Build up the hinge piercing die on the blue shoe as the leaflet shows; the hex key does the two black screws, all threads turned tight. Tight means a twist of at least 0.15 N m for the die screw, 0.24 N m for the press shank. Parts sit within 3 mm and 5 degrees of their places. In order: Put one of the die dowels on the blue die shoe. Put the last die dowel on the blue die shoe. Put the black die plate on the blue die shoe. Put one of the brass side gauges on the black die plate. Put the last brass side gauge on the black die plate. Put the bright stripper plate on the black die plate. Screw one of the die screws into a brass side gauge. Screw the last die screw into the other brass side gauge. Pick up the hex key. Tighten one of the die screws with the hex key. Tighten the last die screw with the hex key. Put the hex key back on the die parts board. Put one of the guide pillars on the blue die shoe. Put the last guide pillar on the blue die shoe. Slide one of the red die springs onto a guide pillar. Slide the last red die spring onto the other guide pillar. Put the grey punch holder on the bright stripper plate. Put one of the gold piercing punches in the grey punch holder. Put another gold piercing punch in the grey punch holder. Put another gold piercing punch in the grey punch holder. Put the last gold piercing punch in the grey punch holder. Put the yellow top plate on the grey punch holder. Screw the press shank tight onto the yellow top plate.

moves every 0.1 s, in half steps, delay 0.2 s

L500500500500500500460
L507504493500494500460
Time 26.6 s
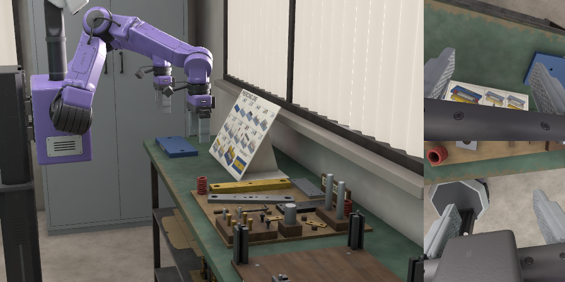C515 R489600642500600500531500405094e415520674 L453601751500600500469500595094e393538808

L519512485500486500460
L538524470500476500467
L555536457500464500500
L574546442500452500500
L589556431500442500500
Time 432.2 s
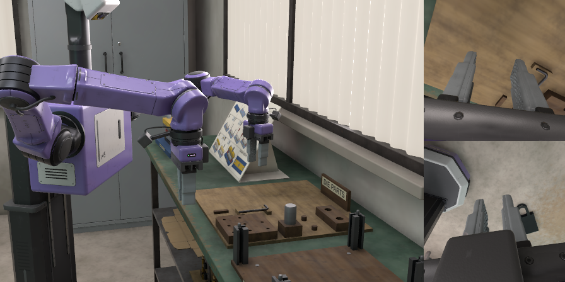C515 R484609534500600500527500404022e402541520 L535628663499600500552501415045e486575735

L570512349499536499500
L567512357499534499500
L559510375497530497500
L549508394499524496500
L537506422499518496500
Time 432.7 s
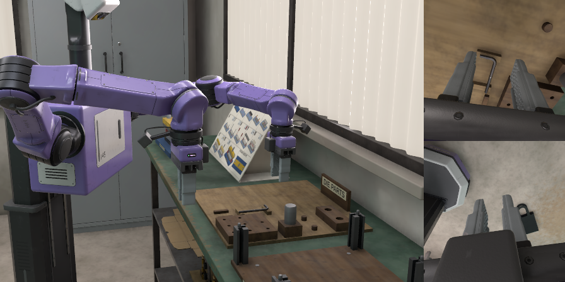C515 R484609534500600500527500404022e402541520 L549630634498600500530501405045e497575703

L526504446
L517502471499506496500
hold
hold
hold
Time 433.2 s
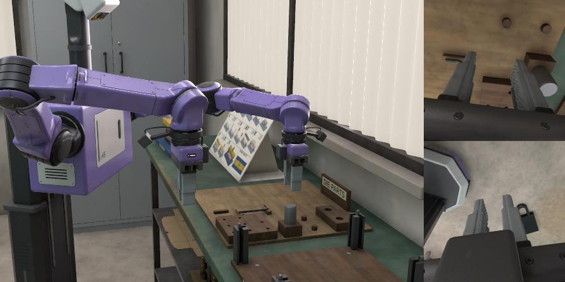C515 R483609534500600500527500404022e402541520 L555631620500600500520500402045e496577680

L500498500500500500500
hold
hold
hold
hold
L501500501
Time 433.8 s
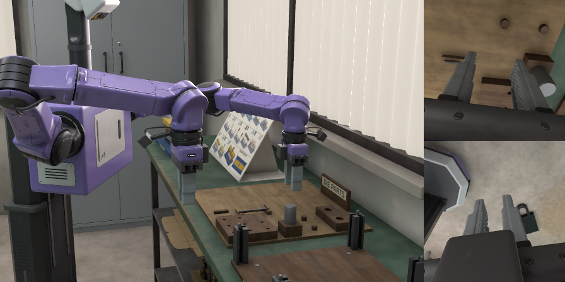C515 R483609534500600500527500404022e402541520 L555631620500600500520500402045e496577680

L503502503
L501504504
L501504504
hold
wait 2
B500500495
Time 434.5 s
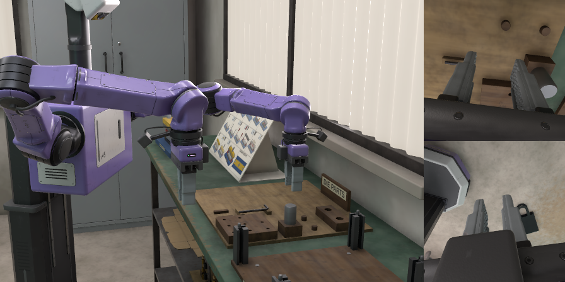C515 R484609534500600500527500404022e402541520 L555632621500600500520500402045e496577680

B500500481
R499500499 L499500499 B500500462
L497498494 B500500450
B500500450
B500500463
B500500482
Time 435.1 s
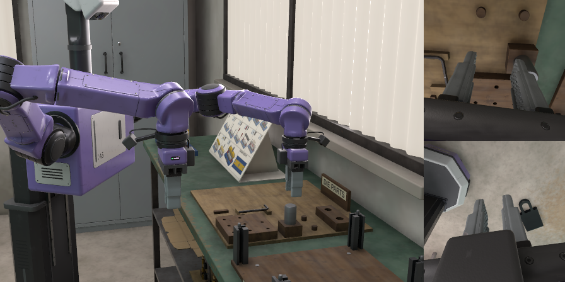C515 R474609527500600500519500402022e391541520 L553632607500600499511499401045e499577671

R504498507 L504502507
hold
R501500501
hold
hold
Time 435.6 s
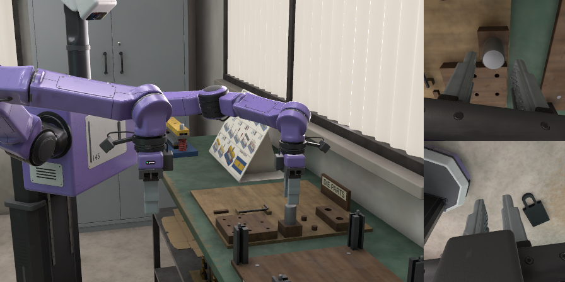C515 R466609522500600500512500401022e383541520 L550632596500600500504500400045e501577664

hold
hold
L499514501
L499528501
L497544500
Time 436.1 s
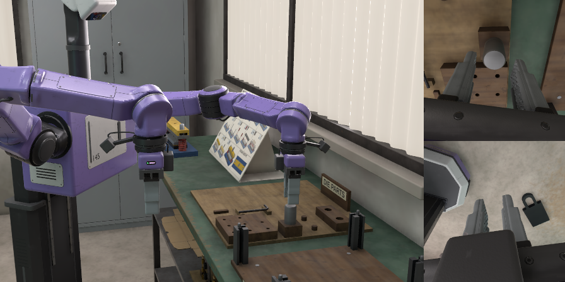C515 R466609522500600500512500401022e383541520 L550632596500600500504500400045e501577664

L500548500
L500544500
L500534500
L500520500
hold
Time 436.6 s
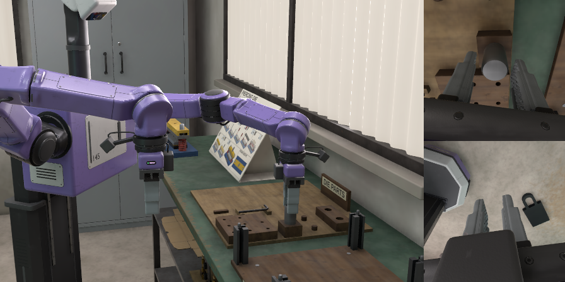C515 R466609522500600500512500401022e383541520 L550639596500600500504500400045e501581664

hold
hold
L500500500501500501460
L500500500501500501460
L499500501500500500463
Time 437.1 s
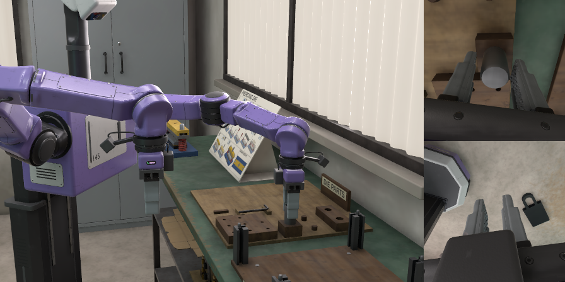C515 R466609522500600500512500401022e383541520 L550642596500600500504500400045e501582664

hold
hold
hold
hold
L500484500
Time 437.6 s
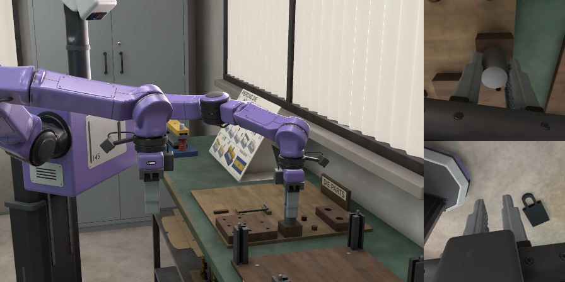C515 R466609522500600500512500401022e383541520 L550642596500600500504500400031e501582664

L500468500
L500450500
L499440501
L497436508
L495440521500498500500
L494454541500482500500
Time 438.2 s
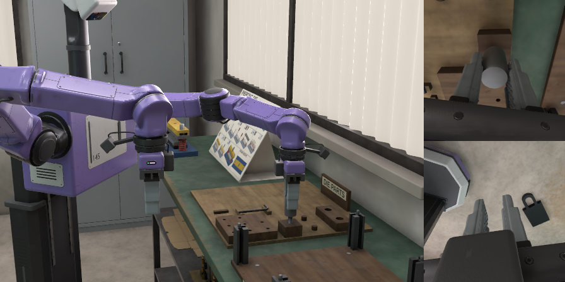C515 R466609522500600500512500401022e383541520 L550635596500600500505500400031e501579664

L489470562500464500500
L484482594500444500500
L480486622500430503500
L474486646500420503500
L471486660500412503500
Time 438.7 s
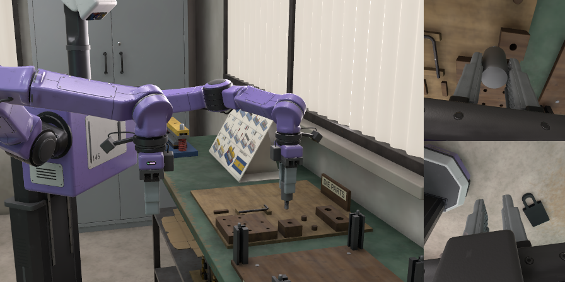C515 R466609521500600500512500401022e383541520 L548628607501600500524500403031e504574676

L468486666501410501500
L469486667501408501500
L468486666501410501500
L465486666500408503500
L462486666500408503500
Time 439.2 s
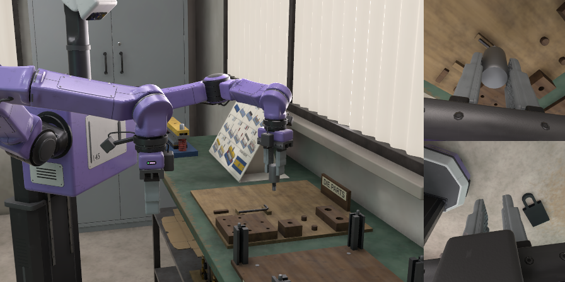C515 R466609522500600500512500401022e383541520 L543625639501600499575499434031e503574709

L459486665500408503500
L457486665501408501500
L455486664501408501500
L451486662501408501500
L450486661501410501500
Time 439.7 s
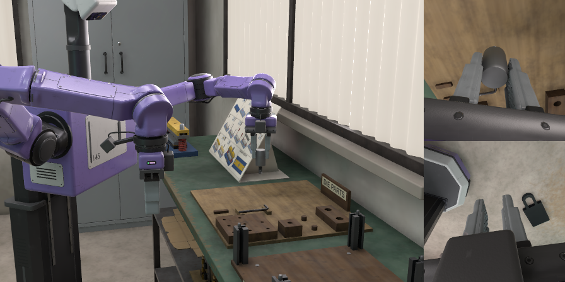C515 R466609522500600500512500401022e383541520 L536623672501600499600499492031e489577738

L447486658501410501500
L447486652501414501500
L451488635500422503500
L453490620500430503500e405532539
L456490611501434501500
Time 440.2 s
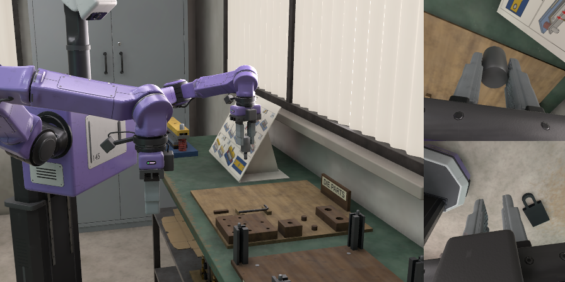C515 R466609522500600500512500401022e383541520 L526620703501600499586500551031e466585756

L454490613501434501500
L447488625501428501500
L439488638500420500500
L432486647500414500500
L427486651501410501500
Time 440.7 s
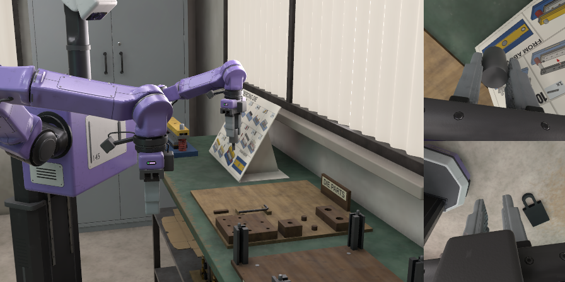C515 R466609522500600500512500401022e383541520 L516618727501600499553500585031e447591762

L425486651501410501500e397502497
L422486651501410501500
L419484651501410501500
L415484649501410501500
L413486648501412501500
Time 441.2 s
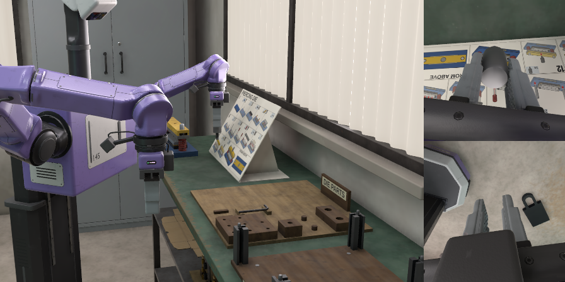C515 R466609522500600500512500401022e383541520 L502616757501600499494501600031e426595763

L412486647501412501500
L411486645501412501500
L408484645501412501500
L407486643501412501500
L405486642501414501500
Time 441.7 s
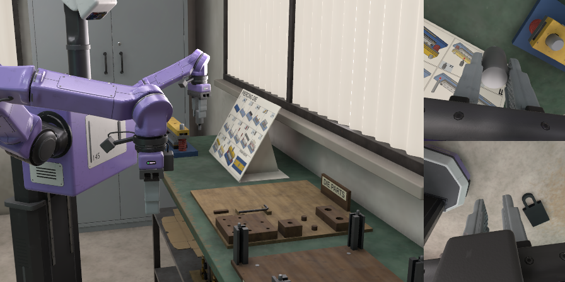C515 R466609522500600500512500401022e383541520 L485614786501600500438501578031e413594760

L407486638503416500500
L413486630503420500500
L425488613503426500500
L441492590501438501500
L459506562501458501500
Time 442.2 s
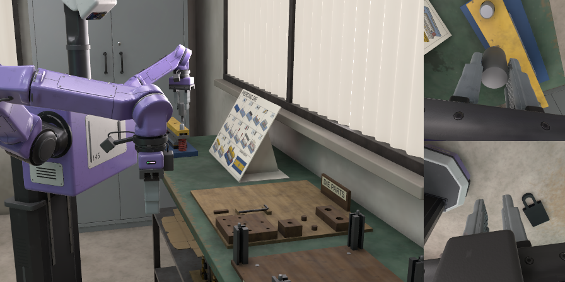C515 R466609522500600500512500401022e383541520 L466611814501600500405501531031e411591760

L473516539e507500502
L485518522
L493510510
hold
hold
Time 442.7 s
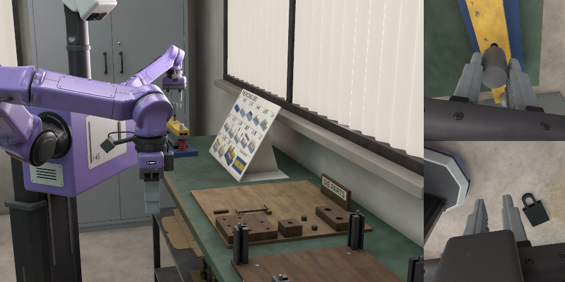C515 R466609522500600500512500401022e383542520 L459614825500600500400500508031e414590761

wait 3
L499496499
hold
hold
L499500499
L501504499499500499500
L501510499
L501510499
L500512500
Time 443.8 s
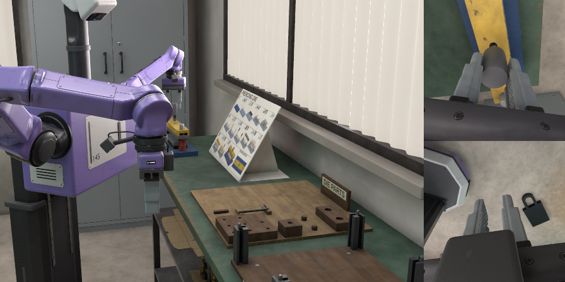C515 R466609522500600500512500401022e383542520 L459614825500600500400500508031e414590761

L499510499
L499510499
L499510499
L500510500
L500510500
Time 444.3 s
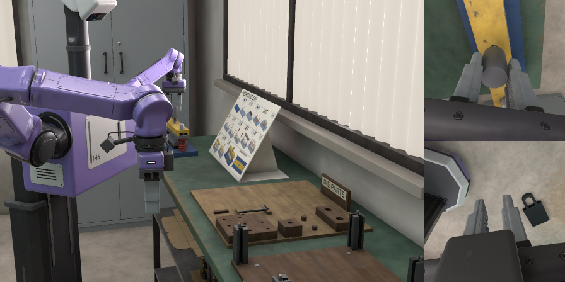C515 R466609522500600500512500401022e383542520 L459617825500600500400500508031e414592761

L500510500
L500512497
L500512497
L499512499
L500510500
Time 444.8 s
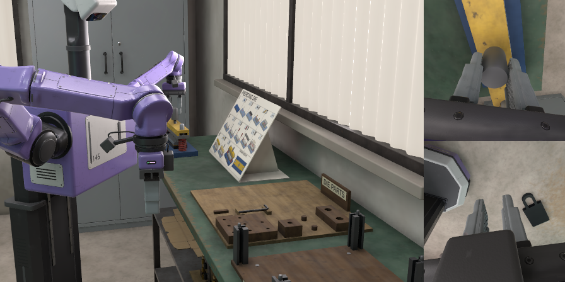C515 R466609522500600500512500401022e383542520 L459620825500600500400500508031e413594761

L500510500
L499508499
L499506499
hold
L500498500
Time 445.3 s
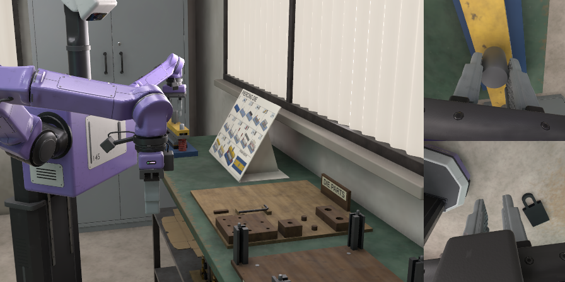C515 R466609522500600500512500401022e383542520 L459622825500600500400500508031e414595760

hold
hold
hold
hold
hold
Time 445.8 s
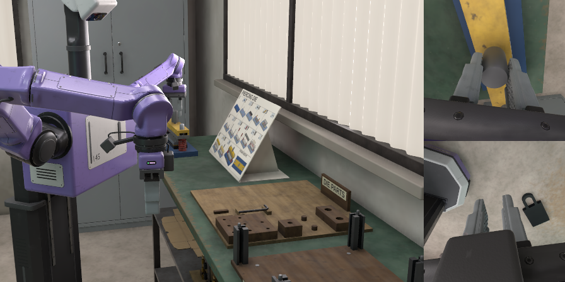C515 R466609522500600500512500401022e383542520 L459622825500600500400500508031e414595761

L499498499500544500500
L499498499500590500500
L499498499500628500500
L499498499500642500500
L499498499500646500500
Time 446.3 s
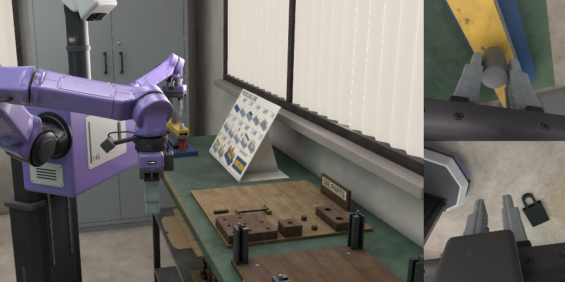C515 R466609522500600500512500401022e383542520 L459622825500600500406500535031e413594760

L499498499500646500500
L499498499500646500500
L499498499500646500500
L500498497500646500500
L500498497499646501500
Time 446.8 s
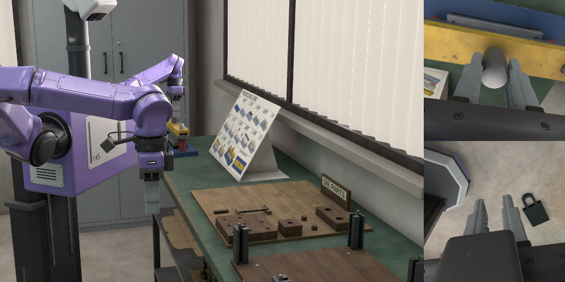C515 R466609522500600500512500401022e383542520 L459622825500600500479500598031e411589760

L500498497499646501500
L500498497499648501500
L500498497500648500500
L500500497500648500500
L499500496500646500500
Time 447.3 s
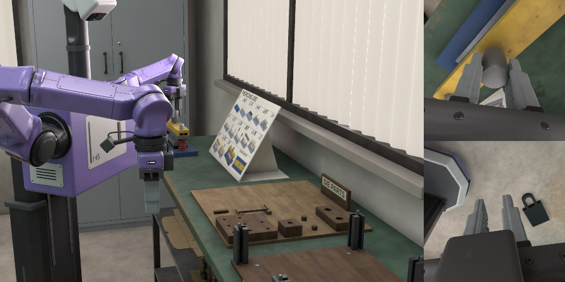C515 R466609522500600500512500401022e383542520 L459622825500600500572500569031e409583760

L499500496500646500500
L499500496501646501500
L499500496500648503500
L499500496500648503500
L499500496501648501500
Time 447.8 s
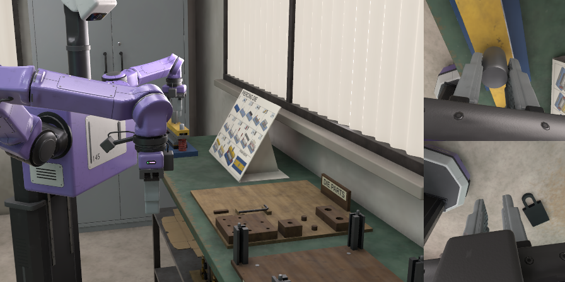C515 R466609522500600500512500401022e383542520 L459622825500600500597500475031e408578759

L499500496501646501500
L499500496501646501500
L497500497501646501500
L497500497501646501500
L499500499501648501500
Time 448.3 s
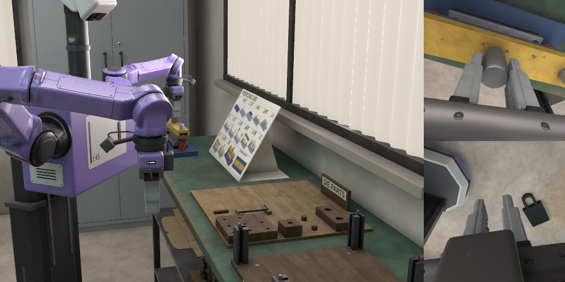C515 R466609522500600500512500401022e383542520 L460622825501600500530500404031e408574758

L499500499501648501500
L499500499501648501500
L499500499500646500500
L499500499500646500500
L499500499500638500500
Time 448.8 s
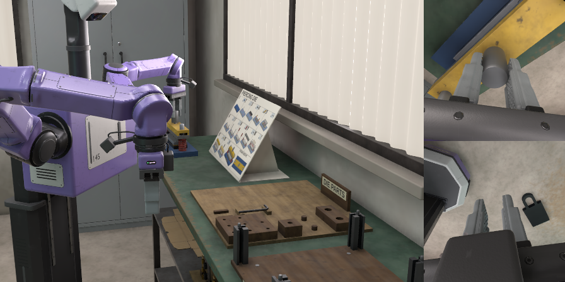C515 R466609522500600500512500401022e383542520 L460622825500600500434500425031e409570758

L499500499500602500500
L499500499500558500500
hold
hold
hold
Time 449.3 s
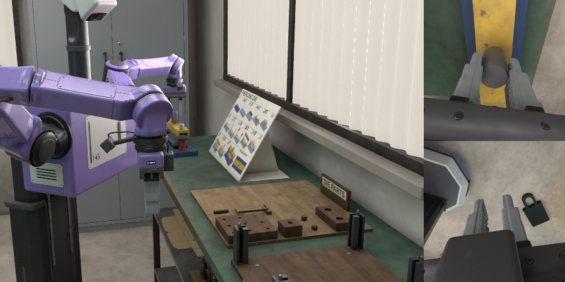C515 R466609522500600500512500401022e383542520 L459622825500600500401500489031e410568757

hold
L500498500
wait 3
L499500499500500500510
L499500499500500500509
hold
L500500500
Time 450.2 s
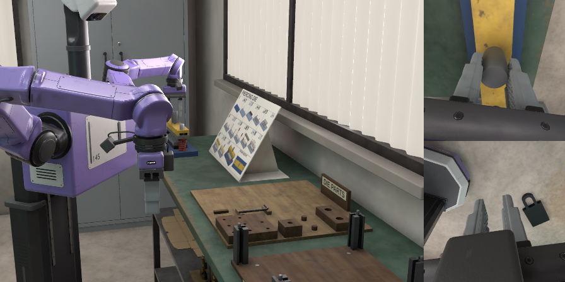C515 R466609522500600500512500401022e383542520 L460622825500600500400500490033e410568757

L500500500500482500500
L500502500500440500500
L500502500500396500500
L500502500501366499500
L500500500501354499500
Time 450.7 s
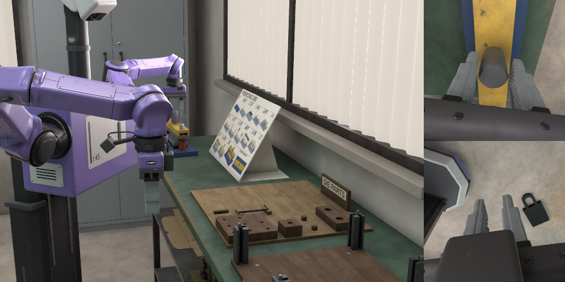C515 R466609522500600500512500401022e383542520 L459622825500600500402500481040e409568757

L500500500500352500500
L500500500500350500500
L500500500500350500500
L501500499500350500500
L501500499500350500500
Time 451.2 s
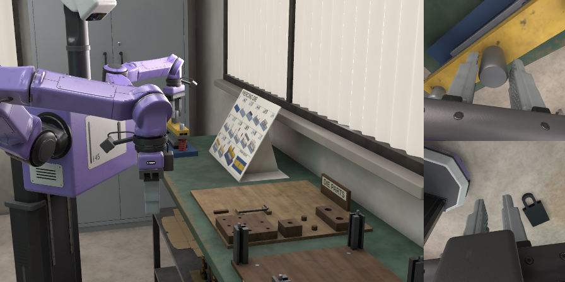C515 R466609522500600500512500401022e383542520 L459623825500600500461500408040e409572758

L501500499500350500500
L500500500500350500500
L500500500500350500500
L499500501500350500500
L501500501500350500500
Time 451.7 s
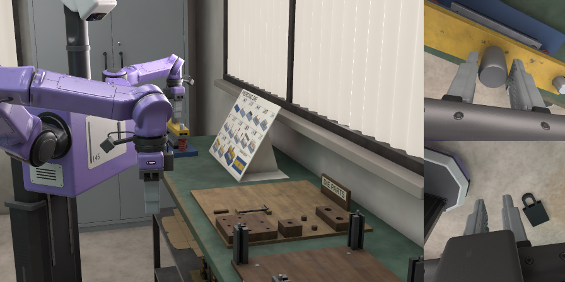C515 R466609522500600500512500401022e383542520 L460623825500600500560500420040e408576759

L500500500500350500500
L500500500500350500500
L500500500500350500500
L500500500500350500500
L500500500499350501500
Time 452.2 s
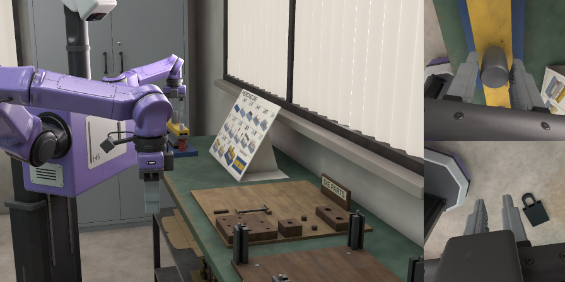C515 R466609522500600500512500401022e383542520 L459623825500600500599500512040e409581759

L500500500499350501500
L499500501499350501500
L500500500500350500500
L500500500500350500500e507524502
L500500500500352500500
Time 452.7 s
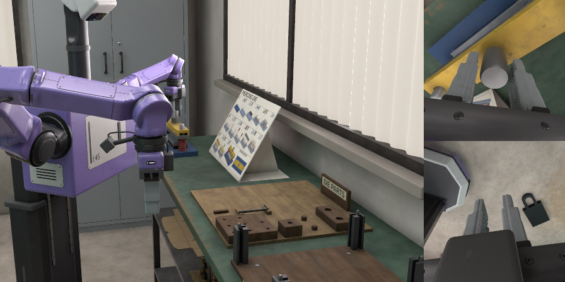C515 R466609522500600500512500401022e383542520 L459623825500600500539500592040e410587760

L500500500500352500500
L499500499500350500500
L499500499500350500500
L499500499500350500500
L500500500500350500500
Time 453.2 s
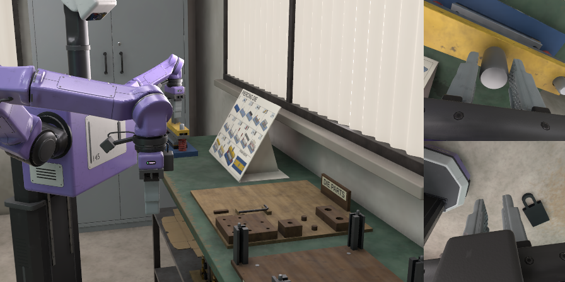C515 R466609522500600500512500401022e383542520 L459623825500600500440500580040e412592760

L500500500500368500500
L501500499500410500500
hold
hold
hold
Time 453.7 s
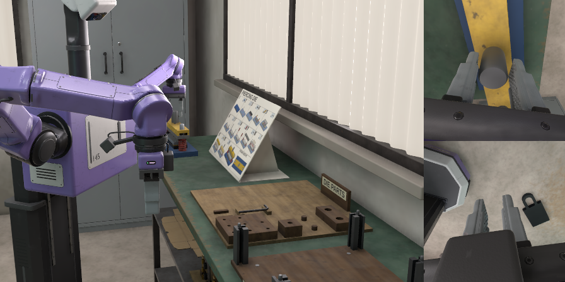C515 R466609522500600500512500401022e383542520 L459623825500600500400500497040e414598760

hold
L499500501500500500460
hold
L499500501
hold
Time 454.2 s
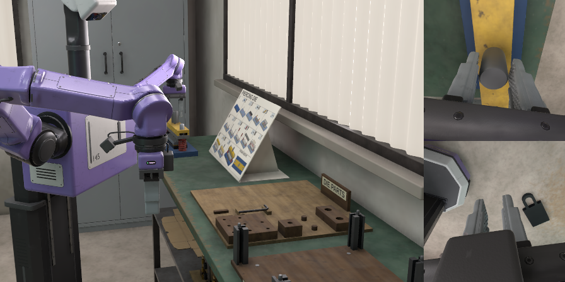C515 R466609522500600500512500401022e383542520 L459623825500600500400500490031e415598760

L499500501500504500500
L499500501500538500500
L499500501500584500500
L499500501500622500500
L499500501500642500500
L499500501500648500500
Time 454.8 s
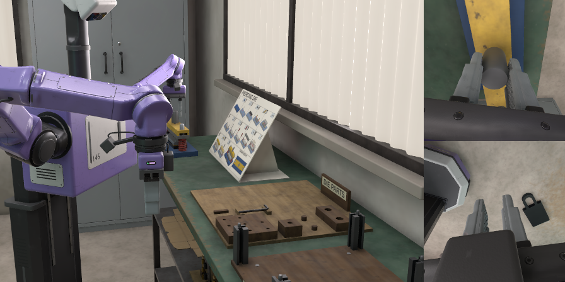C515 R466609522500600500512500401022e383542520 L459623825500600500400500507031e414597760

L500500503499652501500
L500500503499652501500
L500500503500652500500
L500500503500650500500
L500500503500650500500
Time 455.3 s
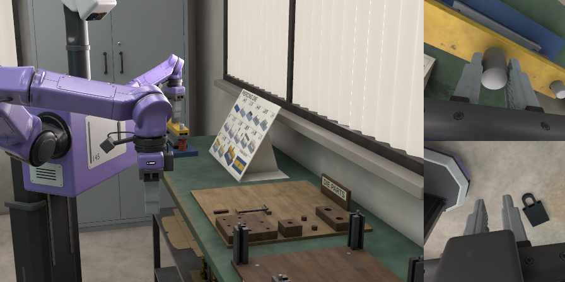C515 R466609522500600500512500401022e383542520 L459623825500600500453500588031e412592760

L501500501500650500500
L501500501501650501500
L501500501501650501500
L501500501501650501500
L501500501501650501500
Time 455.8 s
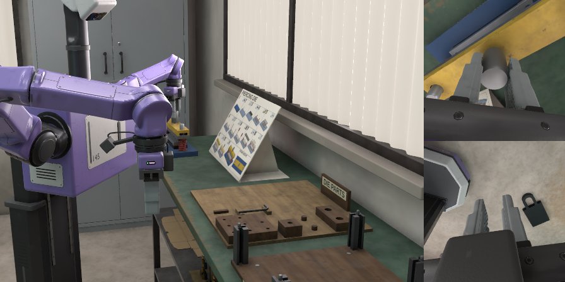C515 R466609522500600500512500401022e383542520 L459623825500600500553500585031e410586760

L501500499501650501500
L501500499501650501500
L501500499501650501500
L501500499500650500500
L501500499500650500500
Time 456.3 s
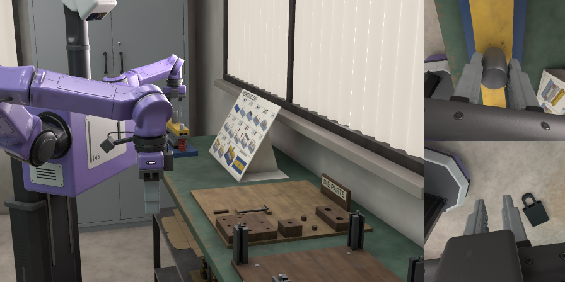C515 R466609522500600500512500401022e383542520 L460623825500600500600500497031e409580759

L500500497500650500500
L499500499500650500500
L499500499500650500500
L499500499500650500500
L499500499500650500500
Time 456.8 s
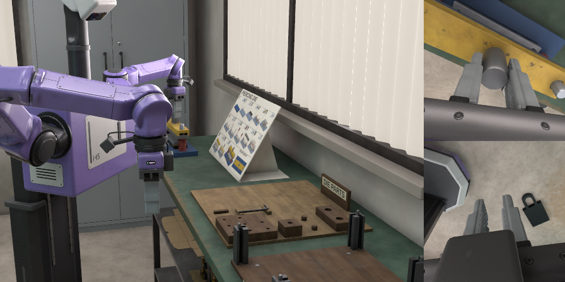C515 R466609522500600500512500401022e383542520 L460623825500600500547500412031e409575759

L497500500500650500500
L497500500500650500500
L497500500500650500500
L499500501500650500500
L499500501500648500500
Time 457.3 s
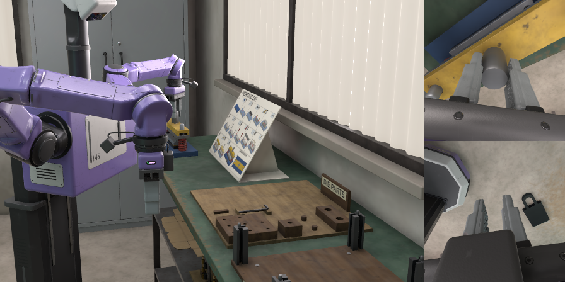C515 R466609522500600500512500401022e383542520 L460623825500600500447500415031e409571758

L499500501500612500500
L499500501500568500500
hold
hold
hold
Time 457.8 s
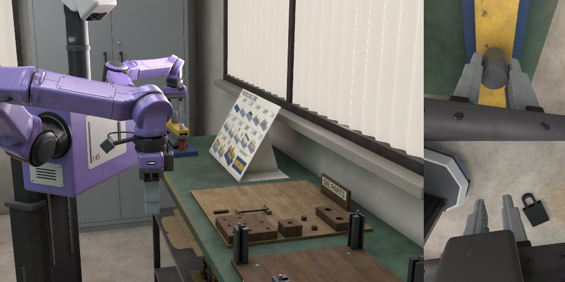C515 R466609522500600500512500401022e383542520 L460623825500600500401500487031e409569757

hold
L499500501500498500510
L499500501500498500509
hold
hold
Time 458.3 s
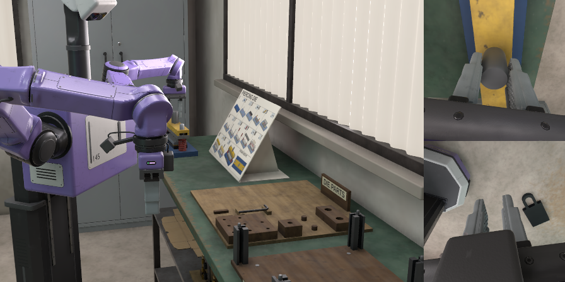C515 R466609522500600500512500401022e383542520 L459623825500600500400500491041e409569757

L500498500500482500500
L500498500500440500500
L500500500500396500500
L501500501500366500500
L503500500500354500500e499512501
